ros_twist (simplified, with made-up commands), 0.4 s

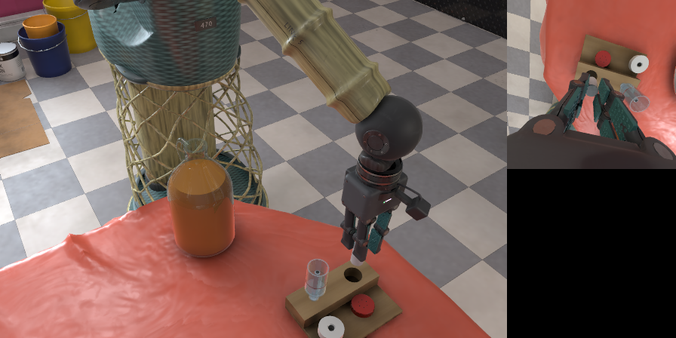R 894 -56 131, 0 0 -100, 3 -100 0, 19. Base. Camera 1236 -464 723, -65 38 -65, 50 86 0

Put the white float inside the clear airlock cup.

twist: {linear: {x: 0.041, y: -0.117, z: 0.139}, angular: {x: 0.00, y: 0.00, z: 0.00}}
gripper: {position: 0.015}
cmd_vel: {linear: {x: 0.000, y: 0.000}, angular: {z: 0.000}}
